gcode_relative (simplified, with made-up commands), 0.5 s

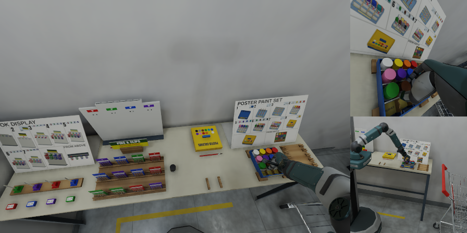R 491 472 49, -4 3 -100, 74 67 -1, 16, tips 15 25 124, 15 67 126, 7 45 63. Base. Head 83 52. Camera -51 248 825, 8 62 -78, 99 -12 0

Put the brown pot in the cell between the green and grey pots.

G91 G1 X0.0 Y0.0 Z0.0 A0.0 B0.0 C0.0 S22.4
M100 (thumb) -0.2 -8.1 1.0
M100 (index) -0.4 9.6 1.2
M100 (middle) 0.0 -0.5 5.6
